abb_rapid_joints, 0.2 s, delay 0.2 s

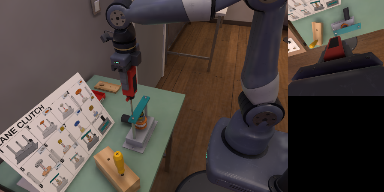R joints -14 21 76 0 84 12, 478 102 1144, -1 -1 -100, 3 -100 1, 42. Torso joints 532. Base. Camera 204 578 1533, 32 -70 -64, -92 -40 -3
MoveAbsJ [-13.7,20.8,76.2,-0.2,83.5,12.1], vmax, fine, tool0;
g_MoveTo 41.8;
Set_torso [532.5];
Set_base [0.0,0.0,0.0];

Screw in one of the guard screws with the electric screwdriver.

MoveAbsJ [-13.8,20.9,76.4,-0.3,83.2,12.2], vmax, fine, tool0;
g_MoveTo 31.8;
Set_base [-0.1,0.0,0.0];
